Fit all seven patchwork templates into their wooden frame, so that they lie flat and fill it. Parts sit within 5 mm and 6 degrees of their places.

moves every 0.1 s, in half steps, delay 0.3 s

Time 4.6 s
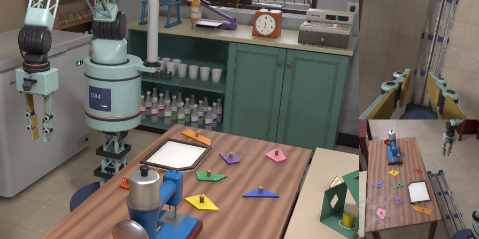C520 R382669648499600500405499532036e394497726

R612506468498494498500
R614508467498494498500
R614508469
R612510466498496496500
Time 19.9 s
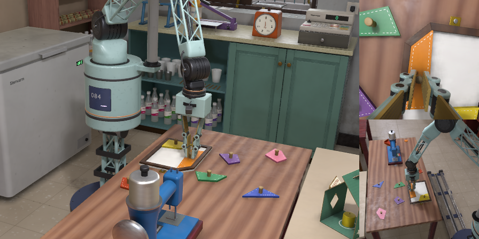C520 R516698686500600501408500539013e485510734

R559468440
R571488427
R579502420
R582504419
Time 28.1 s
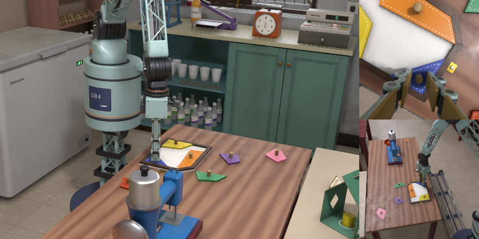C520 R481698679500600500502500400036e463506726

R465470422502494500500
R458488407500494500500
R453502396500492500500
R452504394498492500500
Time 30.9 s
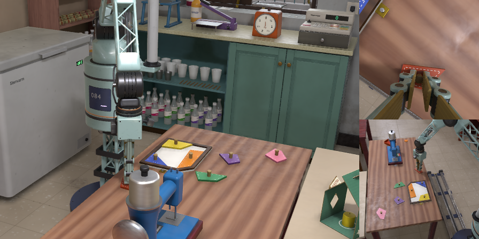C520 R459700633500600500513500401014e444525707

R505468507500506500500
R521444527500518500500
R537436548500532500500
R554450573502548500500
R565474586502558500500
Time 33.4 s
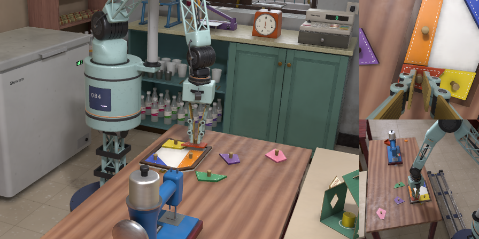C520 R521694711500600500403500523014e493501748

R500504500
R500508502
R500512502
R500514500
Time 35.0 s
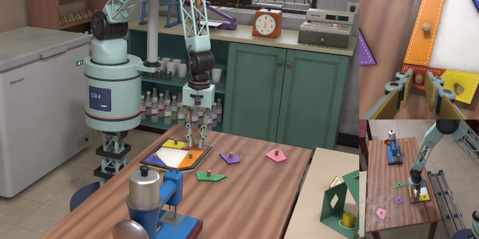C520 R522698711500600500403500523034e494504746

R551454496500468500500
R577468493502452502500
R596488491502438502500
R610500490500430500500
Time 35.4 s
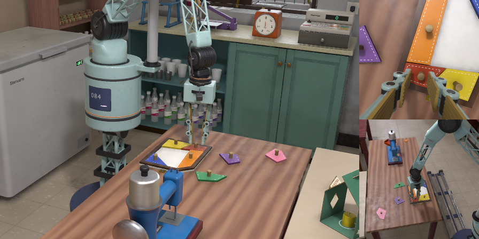C520 R523694711500600500402501521036e493501749

R612502490500430498500
R612502490498430498500
R614502491498428498500
R614502491498428496500
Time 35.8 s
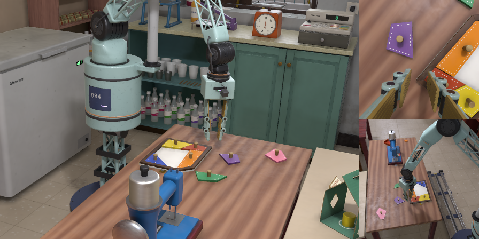C520 R542689709499600501403499477036e501503753

R614500489500428496500
R612504489500430496500
R612504490500430496500
R610504490498430496500
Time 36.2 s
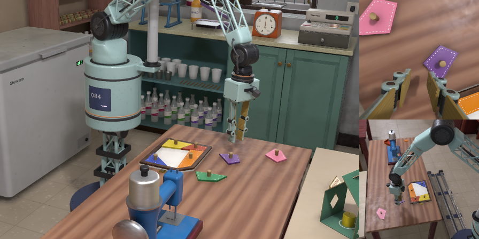C520 R565688707498600500426499433036e513511756

R608508490498432496500
R593514492498442496500
R573518494499454494500
R547518495499470494500
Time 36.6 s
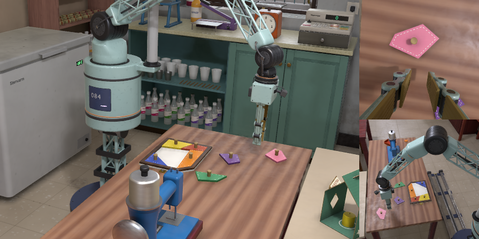C520 R585689705498600501462500408036e524522757

R527516495498484496500
R510512499498494496500
hold
hold
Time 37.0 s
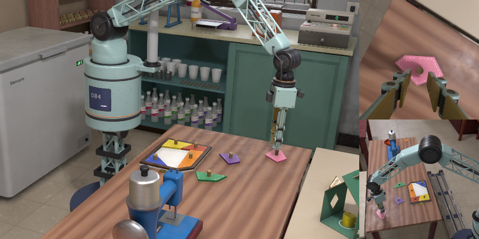C520 R603692703498600501502501400036e531533758

hold
R500512500
R500524500
R500532500
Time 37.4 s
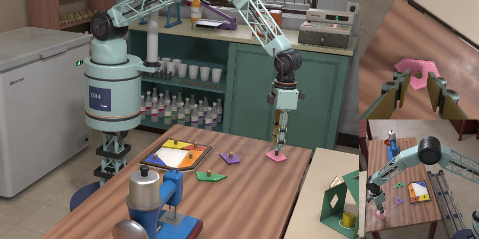C520 R604693703500600500505500400036e532533758

R500530500500500500464
R500520500
R500512500
hold
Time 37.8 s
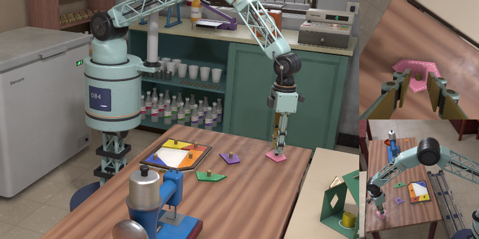C520 R605697703500600500504500400036e533536757

R500500500
hold
hold
hold
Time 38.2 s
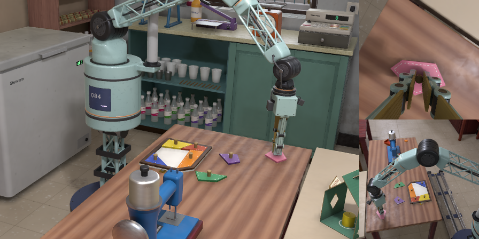C520 R604700703500600500504500400014e533538756

hold
R498486500
R492468497500506500500
R471444493500522500500
R447436488502540500500
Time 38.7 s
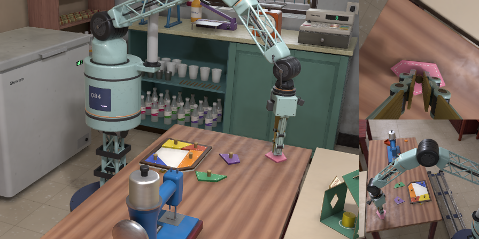C520 R604700703500600500504500400014e533538756

R422448481502556500500
R404472477502568502500
R398494476502574502500
R396498476502576504500
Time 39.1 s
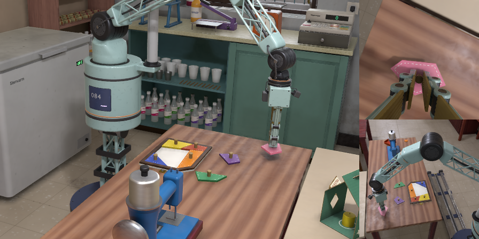C520 R597689701501600499485499401014e528528757

R398500476502576504500
R398502474502574504500
R398502474502574502500
R398498476502574502500
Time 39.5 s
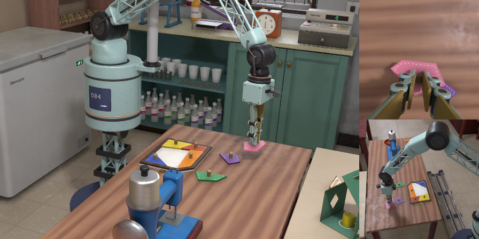C520 R576687697501600499437500422014e517518753

R398500476502576502500
R398500476502576504500
R398500474500574504500
R398500476500574504500
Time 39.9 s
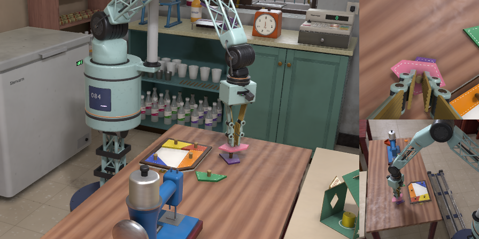C520 R558687693501600500409501459014e506512748

R396500476500576502500
R398498476502576502500
R398500476502574502500
R398500476502574504500
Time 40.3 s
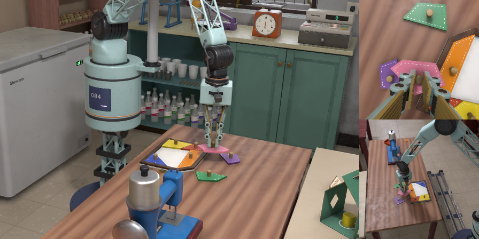C520 R534687688501600500402501519014e494507743

R398504476500574504500
R404508477500572502500
R418522481500560502500
R437532485500546502500
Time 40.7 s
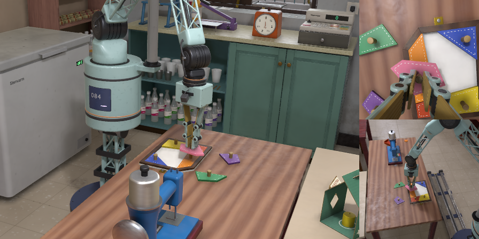C520 R516687684501600500421501561014e482503738

R465536492500526504500
R484528496500512504500
R498514500
hold
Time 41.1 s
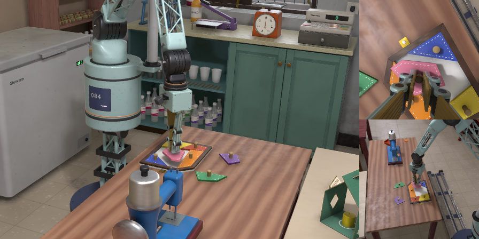C520 R498692680501600500457500590014e472504732

hold
R500500500
hold
R500502500
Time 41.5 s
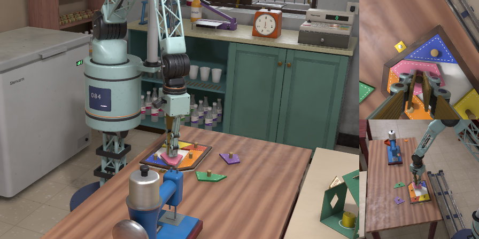C520 R497695680500600500459500591014e472506730

R502506500
R502510500
R500514500
R500514500
R500512498
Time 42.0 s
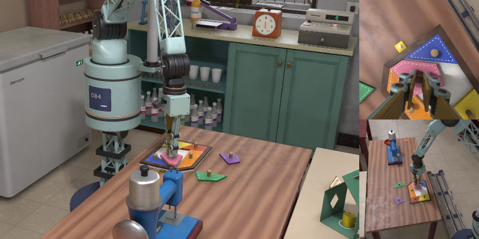C520 R497695680500600500459500591014e472507730

R502508496
R501504494
R500502496
hold
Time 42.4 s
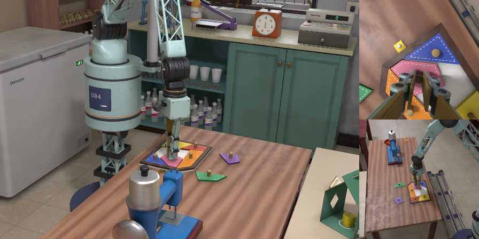C520 R497698680500600500459500591014e473509728

hold
R500500498500500500522
hold
R500498498
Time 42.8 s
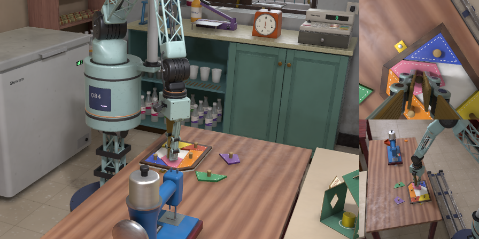C520 R497698679500600501459499591014e473509728

R500496498498500500500
R502484500
R508472503
R527458507
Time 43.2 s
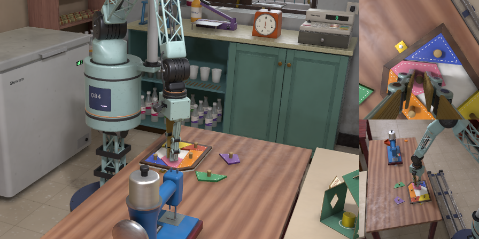C520 R497698679500600501459499591027e473509728

R553452514500498500500
R578466521
R596488525502498500500
R606502524502496500500
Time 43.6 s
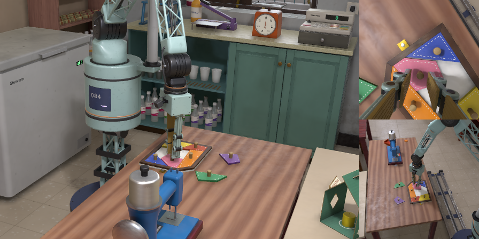C520 R499693679500600500459501591036e473506731

R608502526
R608500528500496498500
R609502528
R608504526500496498500
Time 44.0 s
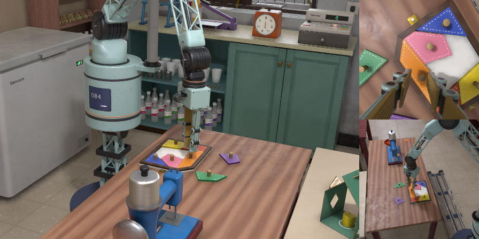C520 R518689684499600500457500590036e484505738

R604506526
R590514522
R570516518498498496500
R545516511
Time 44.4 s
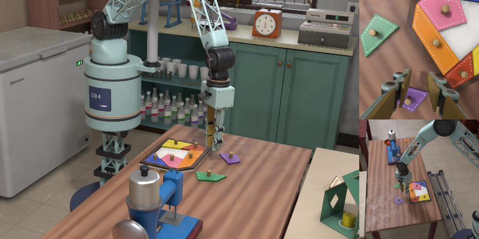C520 R540689689499600500455499589036e497509743

R526514505500498496500
R510512501
hold
hold
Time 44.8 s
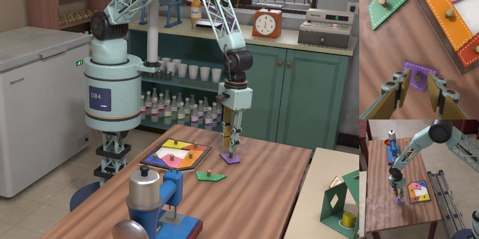C520 R555692692499600500454500589036e507514746

hold
R500512500
R500522500
R500532500
